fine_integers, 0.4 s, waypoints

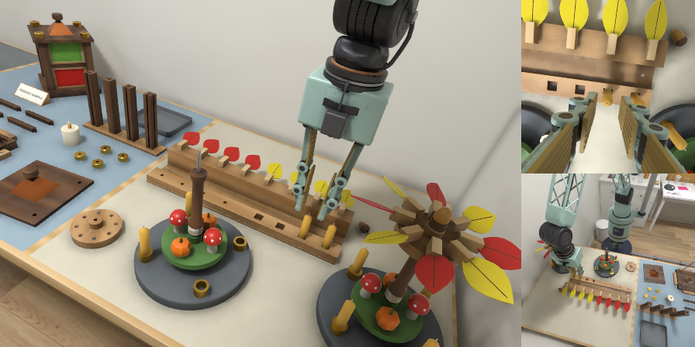R 815 -172 114, 0 0 -100, 0 -100 0, 32. Camera 303 -232 512, 77 26 -58, 42 -90 15
81540,-17244,11353,-31401,6,9,3194

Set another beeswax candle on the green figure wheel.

81498,-17109,7169,-31398,4,10,3193
